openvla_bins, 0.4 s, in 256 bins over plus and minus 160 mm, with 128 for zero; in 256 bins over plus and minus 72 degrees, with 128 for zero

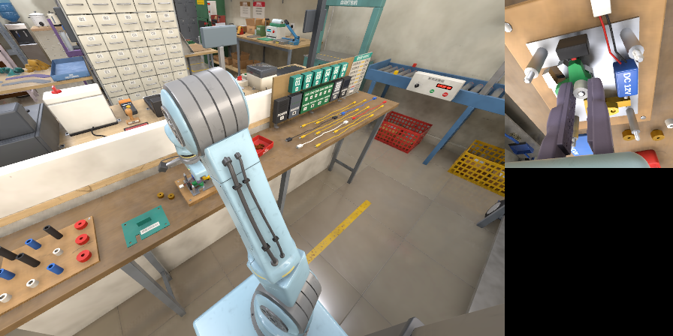R -204 33 686, 1 74 68, -60 -54 59, 13. Base. Camera 541, 0 -74 -67

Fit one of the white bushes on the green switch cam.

128 123 125 128 128 128 98 128 128 128
